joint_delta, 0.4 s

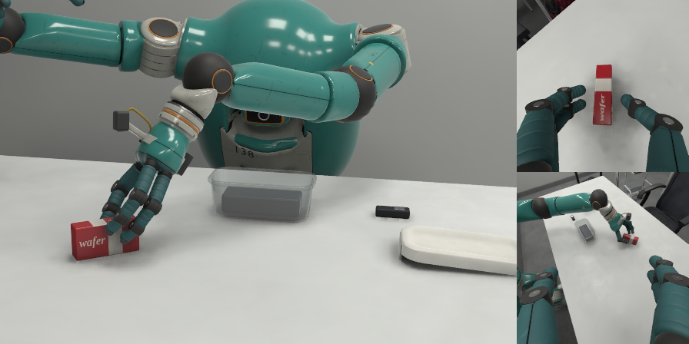R joints 98 88 -7 84 -60 101 -114, 531 -308 309, 29 68 -68, 90 -43 -3, 126, tips 0 -75 146, 12 74 147, -12 74 147. L joints 118 20 -47 44 -118 63 -102, 771 -110 40, 47 -43 -77, -79 -59 -15, 50, tips 0 35 146, 12 -32 147, -12 -32 147. Torso joints 239. Camera 1633 208 375, -95 -14 -28, -15 99 2

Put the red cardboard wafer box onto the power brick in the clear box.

L504484498468502485486486t500492500i500508500m500508500
